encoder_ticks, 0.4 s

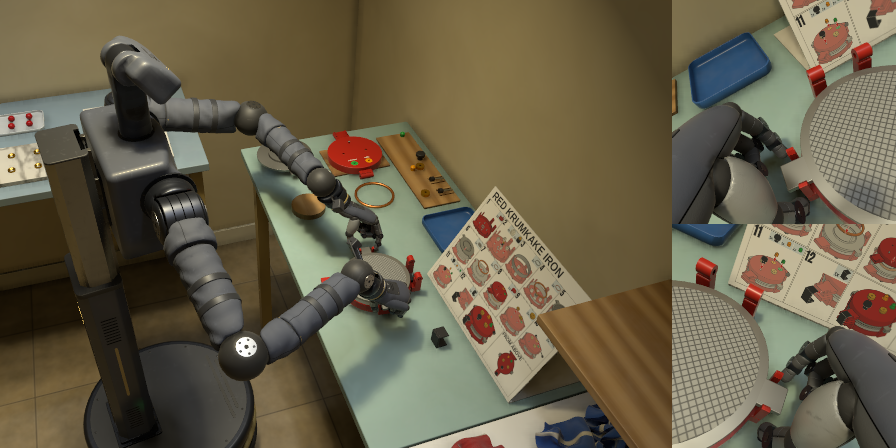R joints -4 72 0 111 59 -56 42, 495 -417 46, 5 23 -97, 97 -24 -1, 27, tips 16 18 124, 15 76 125, 7 44 69, -10 41 60, -22 40 54. L joints 78 -3 -93 77 45 -59 84, 546 -211 48, -5 -29 -96, -97 23 -1, 26, tips 15 -19 124, 15 -76 125, 6 -44 69, -10 -41 60, -21 -39 55. Torso joints 690. Base. Camera -171 -1340 1295, 36 66 -66, 89 -46 4
2008,2863,2042,3311,2717,1409,2529,27,16,18,124,15,76,125,7,44,69,-10,41,60,-22,40,54,2932,2009,991,2921,2557,1374,3003,26,15,-19,124,15,-76,125,6,-44,69,-10,-41,60,-21,-39,55,690,0,0,2048

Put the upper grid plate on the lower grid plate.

2036,2886,2051,3337,2739,1372,2550,24,15,20,124,15,73,125,6,44,74,-10,41,65,-21,40,59,2950,2047,1010,2974,2573,1350,2997,23,15,-20,124,15,-73,125,6,-43,74,-10,-40,65,-21,-39,59,690,0,0,2048
